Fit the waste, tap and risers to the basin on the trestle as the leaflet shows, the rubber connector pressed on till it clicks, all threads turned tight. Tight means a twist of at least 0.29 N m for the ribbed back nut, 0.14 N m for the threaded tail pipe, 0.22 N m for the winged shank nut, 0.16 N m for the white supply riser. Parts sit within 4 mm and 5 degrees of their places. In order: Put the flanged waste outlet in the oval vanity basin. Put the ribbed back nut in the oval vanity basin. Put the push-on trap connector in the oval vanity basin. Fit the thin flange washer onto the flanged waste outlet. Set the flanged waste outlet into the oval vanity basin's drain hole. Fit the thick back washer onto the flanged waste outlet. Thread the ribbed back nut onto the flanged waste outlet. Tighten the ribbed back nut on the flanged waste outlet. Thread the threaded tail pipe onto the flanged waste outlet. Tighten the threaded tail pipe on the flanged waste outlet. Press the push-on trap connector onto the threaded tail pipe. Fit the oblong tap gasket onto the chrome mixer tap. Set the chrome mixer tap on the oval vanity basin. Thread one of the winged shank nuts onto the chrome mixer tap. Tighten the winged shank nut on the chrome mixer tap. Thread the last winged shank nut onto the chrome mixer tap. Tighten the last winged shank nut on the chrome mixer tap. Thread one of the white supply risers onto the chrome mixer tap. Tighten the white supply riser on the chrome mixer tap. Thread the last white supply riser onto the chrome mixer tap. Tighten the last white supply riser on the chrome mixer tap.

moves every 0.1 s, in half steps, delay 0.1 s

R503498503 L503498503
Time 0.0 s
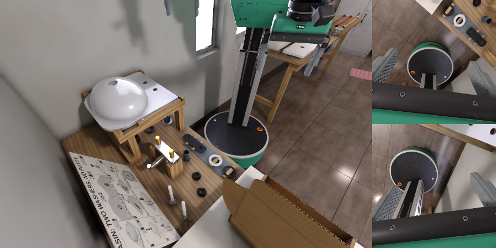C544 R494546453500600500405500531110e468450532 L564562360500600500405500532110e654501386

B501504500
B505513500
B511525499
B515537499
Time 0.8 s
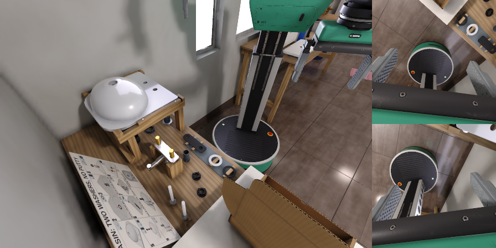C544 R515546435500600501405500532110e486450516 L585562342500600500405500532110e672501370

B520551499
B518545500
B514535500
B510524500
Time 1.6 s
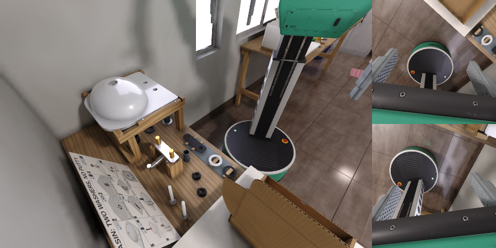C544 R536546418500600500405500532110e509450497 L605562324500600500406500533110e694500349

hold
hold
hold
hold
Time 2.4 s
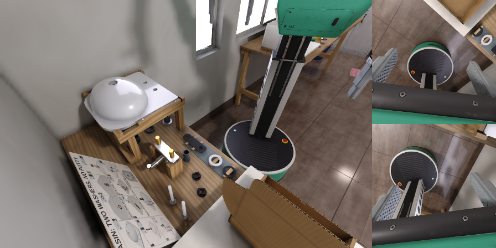C544 R535546418500600500405500532110e509450497 L604562324500600500406500533110e694501350

R503516500e500518492 L504518501e496522499
R504532501e500536494 L503532500e496538499
R503542503e498544493 L503544500e496548499
R501548501e497542489 L501548501e496548499
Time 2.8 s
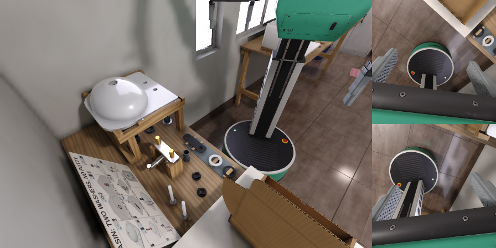C544 R536551418500600500405500532110e509454497 L605567324500600500405500533110e694505349

R503546503e498542490 L503546503e496546499
R503540503e498542493 L503540503e497544500
R503538503e500540494 L503538503e497542500
R503536503e500540494 L503536503e496542499
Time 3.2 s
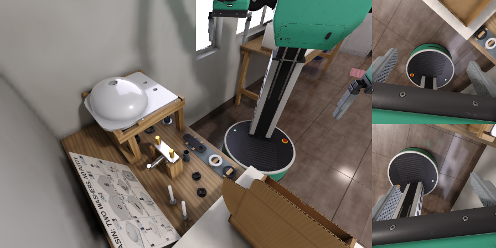C544 R535562418500600500405500532110e509464496 L604578324500600500406500533110e694515349

R501536501e500540494 L503536500e496542499
R501532501e501540496 L503532500e497540500
R501522501e503534500 L501522501e496532502
Re501518499
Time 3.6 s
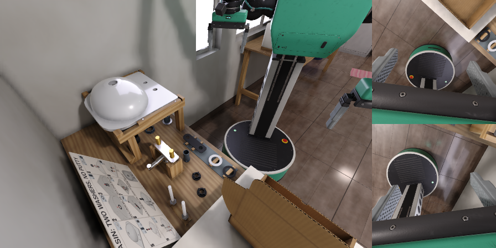C544 R535570418500600500405500532110e509473496 L604586324500600500405500533110e694524349

hold
hold
R504500501
hold
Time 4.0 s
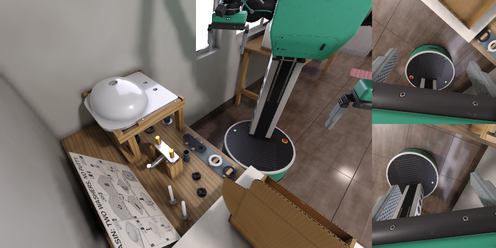C544 R535570418500600500405500532110e509475497 L604586324500600500406500533110e694525350

hold
R506502503500502497500
R511506505500508492500
R519512507501516484500
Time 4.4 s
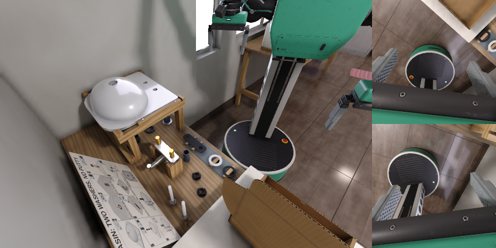C544 R536571418502600500406502533110e509475497 L604586324500600500406500533110e694525350

R524516507504524476500e465534497
R533520506506532467500e453550500
R541522506508538460500e449560504
R545520507512544456500e446570507
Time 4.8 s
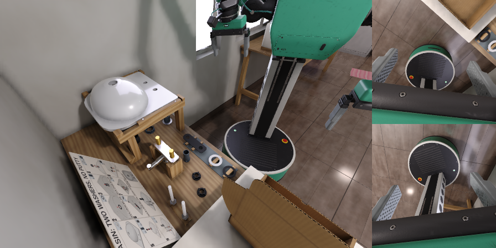C544 R542575419523597501417519552110e502482498 L604587324500600500406500533110e694525350

R550516506517550450500e444580510
R552512503523554444500e444590513
R551506502528554441500e448598517
R547500498533554440500e452606521
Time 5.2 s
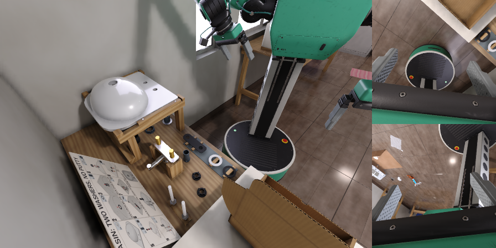C544 R553578419560580499455535583110e490499501 L604586324500600500406500533110e694525350

R541492495537554438500e461610526
R534488494540552435500e471610530
R525486491542546435500e478608529
R517484488544542437500e487602531
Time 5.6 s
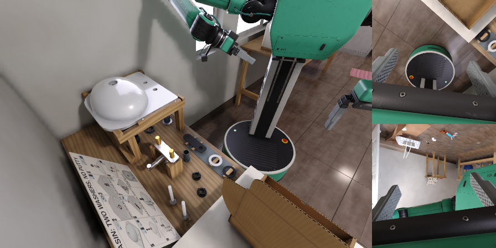C544 R561577417588545487506515599110e482524508 L604586324500600500406500533110e694525350

R508486489543536441500e495596531 L504500501
R501488490541530445500e501588531
R497488492536524451500
R494490494530520457500
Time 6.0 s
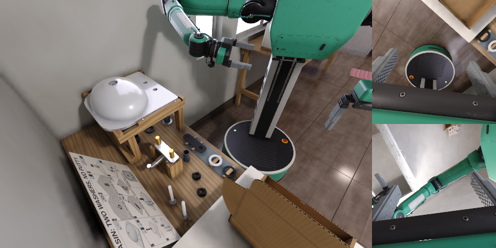C544 R561574414596510472529474592110e480546515 L604587324500600500406500533110e694525350

R493494496526516464500
R493496499519510471500
R497496500512506481500
R499496501505504491500
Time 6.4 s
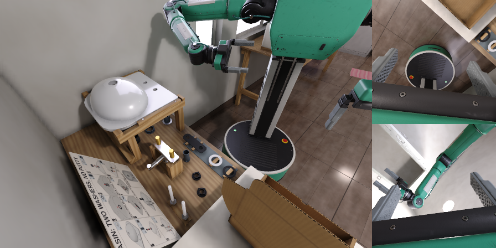C544 R559574412592491463528450582110e482557520 L604586324500600500406500533110e694525350

hold
hold
hold
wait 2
R506496506
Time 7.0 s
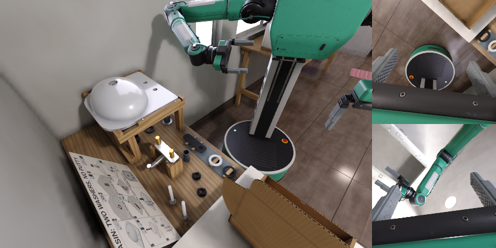C544 R559573412592490462528449581110e483559521 L604586324500600500406500533110e694525350

R506494508
hold
hold
R503498503
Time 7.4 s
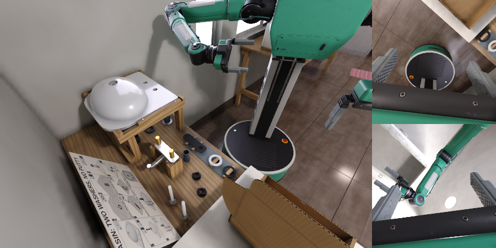C544 R559573413592490462528449581110e483561522 L604586324500600500406500533110e694525350

hold
hold
R500498503503502497500
R497498503507504490500
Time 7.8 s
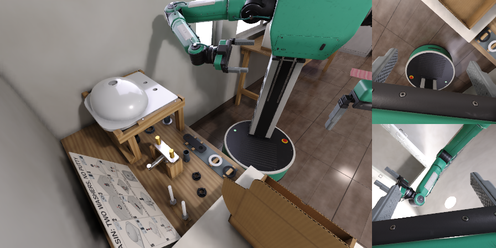C544 R559573413592490462528448581110e483560522 L604586324500600500406500533110e694525350

R494498500511506483500
R491498497516506477500e509530511
R489498497521508470500
R483500498525510463500
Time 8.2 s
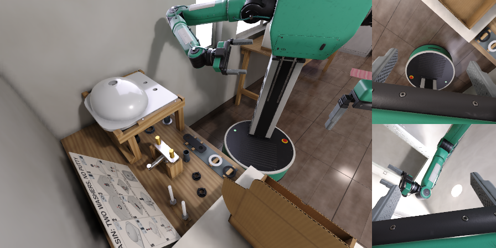C544 R557573412588480456523436574110e485565524 L604586324500600500406500533110e694525350

R479504496529512456500e526554528
R474508495530512448500e533566532
R469512495533510443500e540570533
R465518497534508436500e548570537
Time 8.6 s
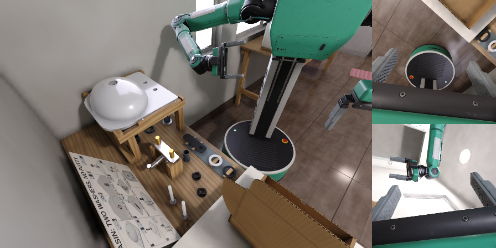C544 R551575410573462443500417556110e491577531 L605586324500600500406500533110e694525350

R460526498534508430500e556572540
R458534501534508424500e566574541
R456544505534506419500e575572544
R456552508531504413500e584570542
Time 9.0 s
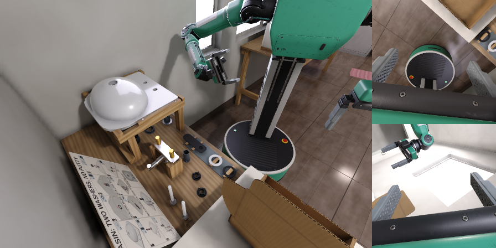C544 R541582410543447427454418533110e503592540 L604587324500600500406500533110e694525350

R458560512528504410500e591566540
R462568516523502409500e598560539
R467576521518502406500e604556536
R474582525513504405500e608548532
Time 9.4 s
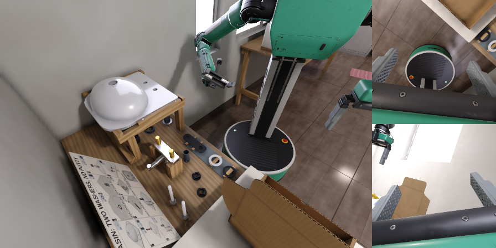C544 R532597412503446416410462521110e523607550 L605586324500600500406500533110e694525350

R484588529508504405500e611542529
R492588531502506408500e615534524
R499588533499506411500e616526520
R509586534495508412500e612520516
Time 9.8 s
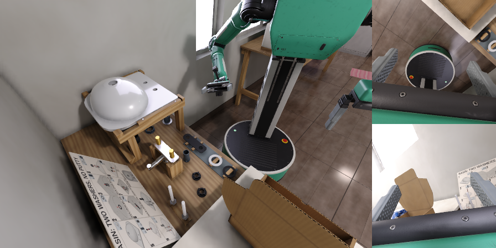C544 R528617418466462414408532523110e548615556 L605586324500600500406500533110e694525350

R516582535491510417500e608514512
R522576532488510422500e602508506
R528572529487510430500e598502502
R530564526487512435500e589500499
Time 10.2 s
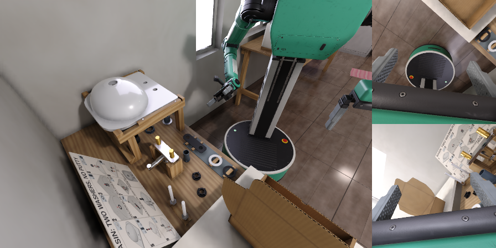C544 R532635425443485419446581522110e572618560 L605586324500600500406500533110e694525350

R529556525486512442500e581498497
R527546521486512451500e571496496
R527538518489512456500e561494494
R526530514489510465500e551494493
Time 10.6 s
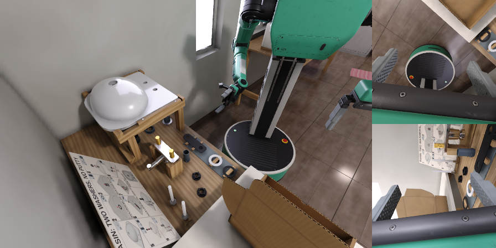C544 R538648430434504425488598516110e589617559 L605586324500600500406500533110e694525350

R520522511492508473500
R514516508495506482500
R509508505496502490500
hold
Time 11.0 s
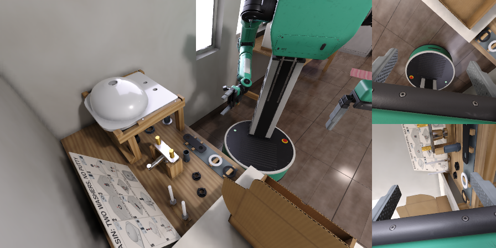C544 R542653432431512428507599510110e598616558 L605586324500600500406500533110e694525350

R500500503500500500500
hold
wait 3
R500500500
R499500499
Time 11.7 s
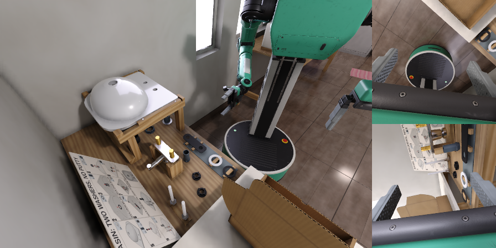C544 R542653432431512428507599510110e598616559 L605586324500600500406500533110e694525350

hold
hold
hold
B500498499
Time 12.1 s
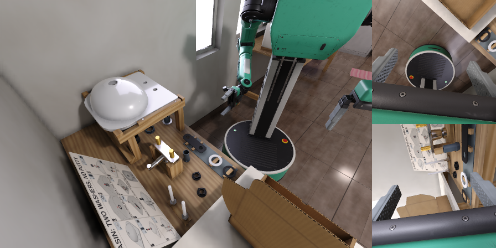C544 R542653432431512428507599510110e598616558 L605586324500600500406500533110e694525350

B502492493
B504482484
B505471476
B506461468
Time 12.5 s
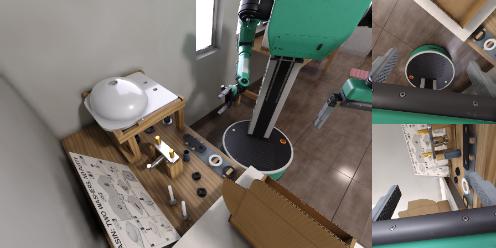C544 R536653436429512431507599510110e596616560 L595586326499600500407499536110e687525349

B507454461
B508447455
B508441451
B509438448
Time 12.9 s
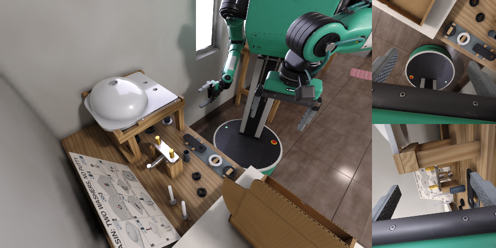C544 R508653454421512440509599509110e585616569 L553587338500600500412500547110e650525349

B509436446
B509434445
B509436446
B508439448
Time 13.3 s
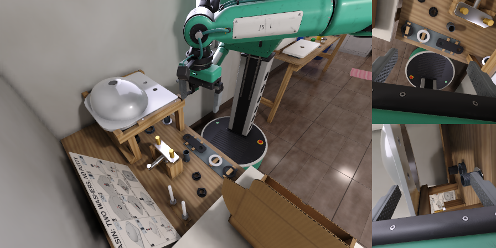C544 R477653484412512454510599507110e572616584 L501587362500600500421500561110e600525356

B508444452
B508450458
B507457464
B505465471
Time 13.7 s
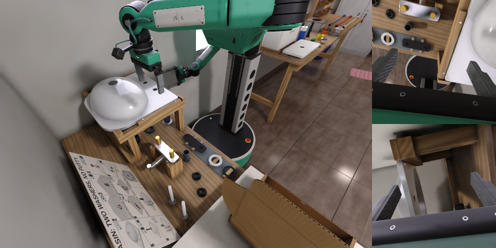C544 R454653513406512467511599505110e563616599 L461586388500600500431501572110e557525369

B504475479
B503486488
hold
hold
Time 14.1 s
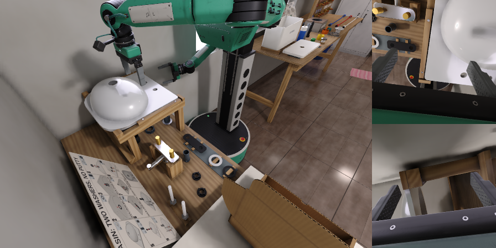C544 R447653525405512472511599505110e559616606 L447586400500600500435501576110e538525377

hold
hold
hold
hold
